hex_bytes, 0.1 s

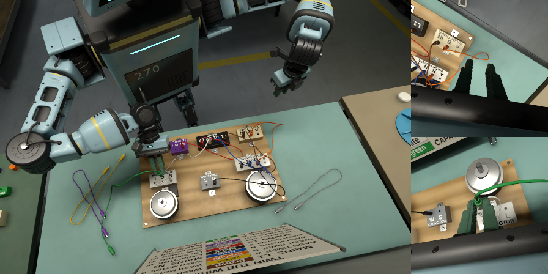R -195 773 289, 15 76 -63, -99 10 -12, 12. L 237 683 549, -7 99 14, 89 1 45, 23. Base. Camera 916, -4 88 48, 100 5 0

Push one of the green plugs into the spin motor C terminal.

7747C88167E780D7B1FFF800800800800800800CB3800800800
